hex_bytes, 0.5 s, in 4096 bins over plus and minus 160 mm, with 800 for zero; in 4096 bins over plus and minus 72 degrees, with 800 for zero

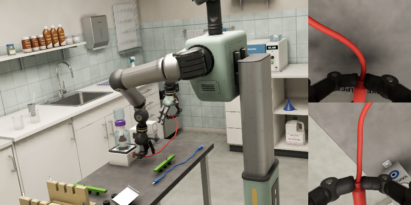R 39 638 2134, -2 100 5, -91 1 -43, 4, tips 0 -14 129, 23 77 145, 0 8 130, -23 77 145. L -142 756 1874, -8 100 5, -48 1 -88, 4, tips 0 13 129, 23 -77 145, 0 -8 130, -23 -77 146. Base. Camera 792, -3 24 97, 99 11 0

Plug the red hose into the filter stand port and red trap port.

800800800800800800FFF8008008008008008008008008008008008007427FF8118007F8800FFF8007F47FA8008008008008067F4800800800800800800
